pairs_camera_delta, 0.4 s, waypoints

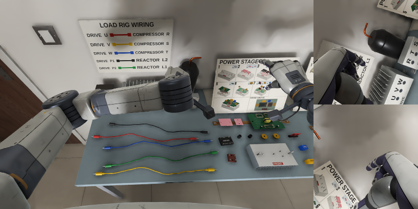R 398 -112 543, 13 -21 97, -35 -92 -15, 62, tips 15 -8 124, 15 96 126, 6 44 75, -10 40 66, -21 39 60. L 56 -55 548, -25 24 94, -48 81 -34, 61, tips 15 6 124, 15 -96 126, 6 -44 75, -10 -40 66, -21 -39 60. Base. Head 0 52. Camera 707, 0 -61 -79

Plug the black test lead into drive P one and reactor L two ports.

R: position x=-26 y=+39 z=+35 rotation rx=-6.4 ry=+8.9 rz=+3.1 grip=-20 thumb thumb_x=+0 thumb_y=+12 thumb_z=+0 index index_x=+0 index_y=-20 index_z=+0 middle middle_x=+0 middle_y=+0 middle_z=+0 little little_x=+1 little_y=-1 little_z=+0 | L: position x=-51 y=+24 z=+38 rotation rx=-0.3 ry=-7.4 rz=-0.9 grip=-27 thumb thumb_x=+0 thumb_y=-21 thumb_z=+0 index index_x=+0 index_y=+16 index_z=-1 middle middle_x=+0 middle_y=+0 middle_z=+0 ring ring_x=+0 ring_y=+0 ring_z=+0 little little_x=+1 little_y=+0 little_z=+0 | base forward=+0 left=+0 turn_left=+0.0 | head pan=-0.1 tilt=+0.0
